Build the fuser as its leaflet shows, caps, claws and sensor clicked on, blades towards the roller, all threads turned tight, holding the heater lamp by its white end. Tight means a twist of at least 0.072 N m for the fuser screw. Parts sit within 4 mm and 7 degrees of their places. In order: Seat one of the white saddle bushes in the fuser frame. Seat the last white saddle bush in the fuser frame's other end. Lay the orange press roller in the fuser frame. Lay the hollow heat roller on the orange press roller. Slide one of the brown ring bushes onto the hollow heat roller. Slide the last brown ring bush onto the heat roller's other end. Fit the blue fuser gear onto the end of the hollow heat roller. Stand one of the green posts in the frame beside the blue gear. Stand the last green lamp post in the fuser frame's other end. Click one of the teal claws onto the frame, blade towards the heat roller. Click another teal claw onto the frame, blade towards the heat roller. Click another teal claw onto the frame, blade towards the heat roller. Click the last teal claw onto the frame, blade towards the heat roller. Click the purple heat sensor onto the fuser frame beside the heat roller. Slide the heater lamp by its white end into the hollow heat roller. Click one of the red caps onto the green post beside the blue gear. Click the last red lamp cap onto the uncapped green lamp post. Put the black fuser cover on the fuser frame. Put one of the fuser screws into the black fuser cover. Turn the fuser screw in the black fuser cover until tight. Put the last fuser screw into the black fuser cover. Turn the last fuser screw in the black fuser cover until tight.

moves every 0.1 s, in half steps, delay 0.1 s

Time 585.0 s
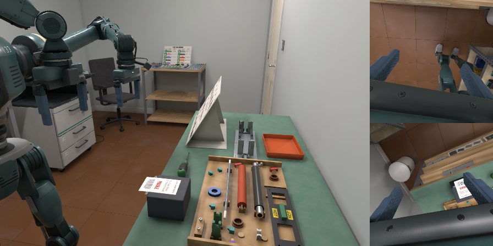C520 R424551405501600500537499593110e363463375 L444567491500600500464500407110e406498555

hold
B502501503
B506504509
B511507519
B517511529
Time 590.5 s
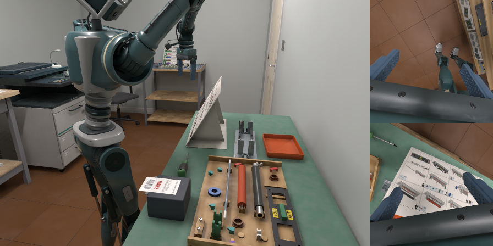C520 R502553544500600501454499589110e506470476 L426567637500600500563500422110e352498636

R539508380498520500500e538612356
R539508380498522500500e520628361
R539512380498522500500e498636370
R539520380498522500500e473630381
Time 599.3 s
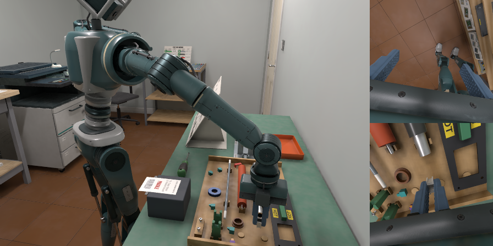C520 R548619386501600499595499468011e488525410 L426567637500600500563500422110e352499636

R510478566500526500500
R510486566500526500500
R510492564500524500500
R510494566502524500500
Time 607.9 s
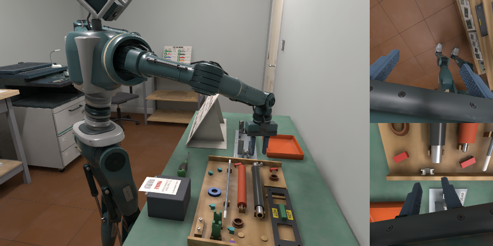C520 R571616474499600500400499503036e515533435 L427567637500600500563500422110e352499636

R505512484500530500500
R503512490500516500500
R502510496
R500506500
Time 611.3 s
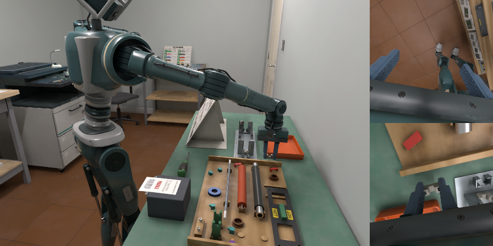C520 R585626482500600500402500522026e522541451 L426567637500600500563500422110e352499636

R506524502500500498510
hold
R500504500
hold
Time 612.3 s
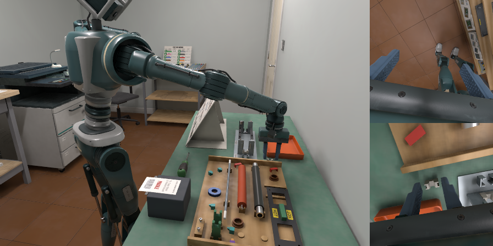C520 R586624482501600500402501520031e523542454 L426567637500600500563500422110e352499636

R500482500500462502500
R500484502500450502500
R500488502500448500500
R500492502500452500500
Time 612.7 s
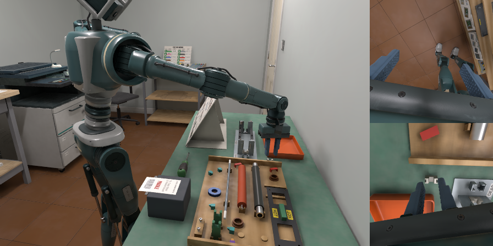C520 R586621483500600500400500491025e523541452 L426567637500600500563500422110e352499636

R500494502500462500500
R500498502500468500500
R500500500500470500500
R500500500500468500500e504494504
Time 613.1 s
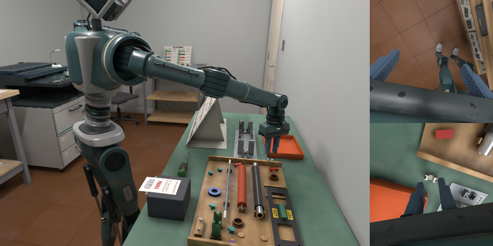C520 R586620483500600500407500464025e523540452 L426567637500600500563500422110e352499636

R500500502500470500500
R502500502502472500500
R500502500500474500500
R500500500500474500500
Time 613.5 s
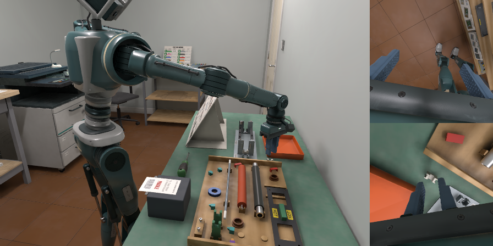C520 R587620483500600500417500445025e523539452 L426567637500600500563500422110e352499636

R500500502500470500500
R500500502500468500500
R500500500500470500500
R500500500500472500500
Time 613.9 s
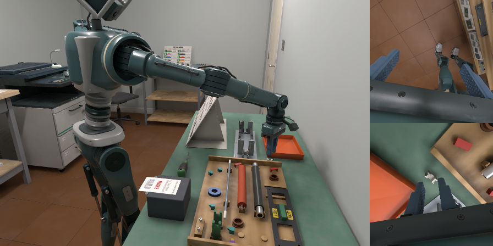C520 R587620483500600500431500428025e523540452 L426567637500600500563500422110e352499636

R500500500500472500500
R500500502500468500500
R500500502500470500500
R500500500500472500500
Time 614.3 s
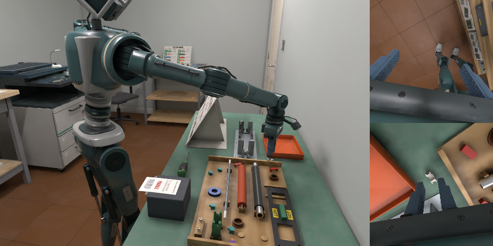C520 R587620484500600500448500414025e523540453 L426567637500600500563500422110e352499636

R500500500500468500500
R500500500500462500500
R500500500500464500500
R500502500500472500500
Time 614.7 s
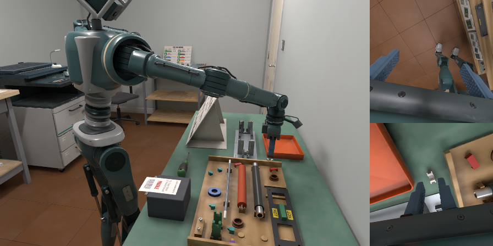C520 R587620484500600500470500404025e523540453 L426567637500600500563500422110e352499636

R500506500500484500500
R500510502
R500508500
R500504500
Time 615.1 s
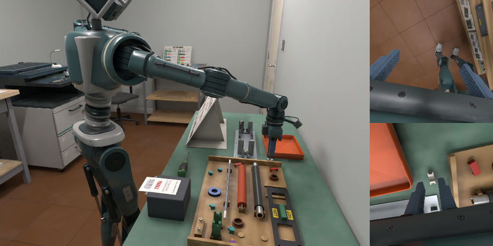C520 R587621484500600500480500402025e523540453 L426567637500600500563500422110e352499636

hold
hold
R500518500
R500536498500502500500
R500544500
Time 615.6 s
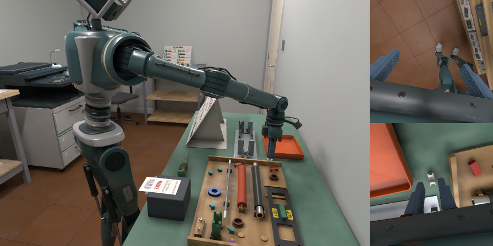C520 R587622484500600500480500402025e523541454 L426567637500600500563500422110e352499636

R500536500
R500522500
hold
hold
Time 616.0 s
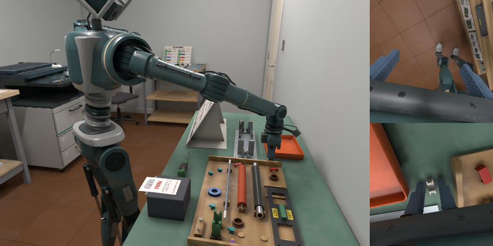C520 R587630483499600500479500402025e523545457 L427567637500600500563500422110e352499636

R500498500500500500475
hold
hold
R500500500
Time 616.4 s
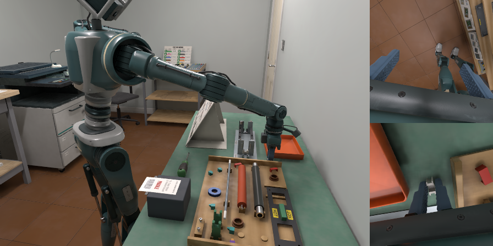C520 R587630483499600500479500402011e523545457 L426567637500600500563500422110e352499636

hold
hold
R500490500
R500482500
R500480500
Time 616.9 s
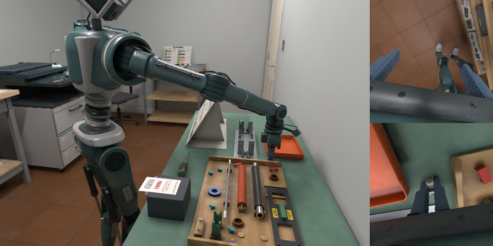C520 R587628483500600500479500402011e523545457 L427567637500600500563500422110e352499636

R498482502
R495466512
R487446523
R480438531
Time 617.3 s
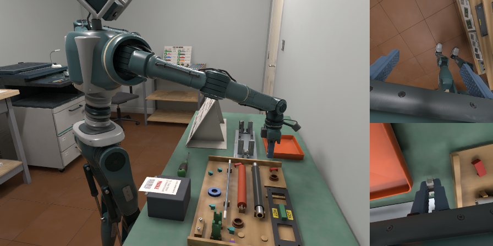C520 R586622485500600500479500402011e523542454 L427567637500600500563500422110e352499636

R476444539
R473450550500502502500
R467456558
R465466560
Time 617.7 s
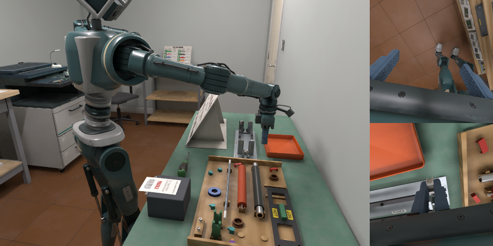C520 R581611494499600500478500402011e523537451 L427567637500600500563500422110e352499636

R465480560
R464492562e507494518
R462496566500502500500e509494523
R465498558
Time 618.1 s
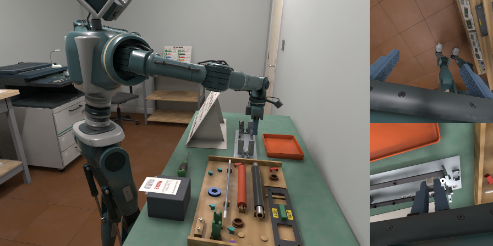C520 R573607507499600500478500402011e524535453 L427567637500600500563500422110e352499636

R474500542
R485500523500500502500
hold
hold
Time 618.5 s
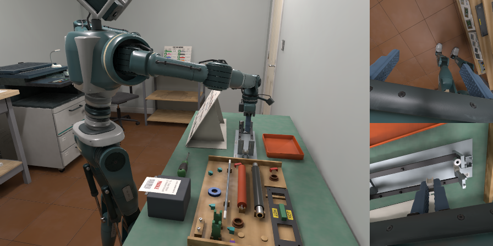C520 R569607515499600499477499403011e525535457 L426567637500600500563500422110e352499636

hold
hold
Re502488502
Re504476504
R500500500e504470506 Le500494498
